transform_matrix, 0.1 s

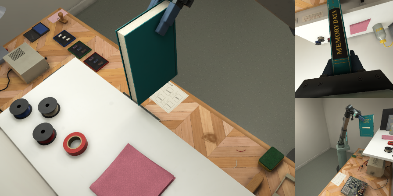R 931 173 805, 56 59 -57, -70 71 5, 36. Camera 891 733 1297, 10 -58 -81, -99 1 -13
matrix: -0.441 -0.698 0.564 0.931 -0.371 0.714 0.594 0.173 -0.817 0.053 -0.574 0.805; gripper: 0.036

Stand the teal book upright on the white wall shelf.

matrix: -0.429 -0.701 0.569 0.966 -0.399 0.713 0.577 0.216 -0.810 0.021 -0.585 0.811; gripper: 0.000
